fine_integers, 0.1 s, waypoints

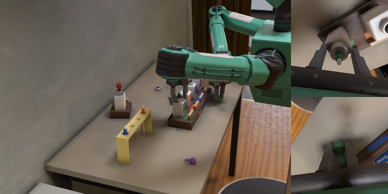R 324 -79 40, 1 0 -100, 57 82 0, 23. L 443 185 130, 0 0 -100, -59 -81 0, 52. Base. Camera -105 1645 867, 40 -81 -43, -90 -43 -3
32357,-7852,3968,9403,29866,22,2302,44253,18456,13031,29841,-9749,-3,5166,0,0,0

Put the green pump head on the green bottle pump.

33076,-6307,9239,6097,30724,33,0,44226,18465,13086,29862,-9679,25,5166,26,55,1
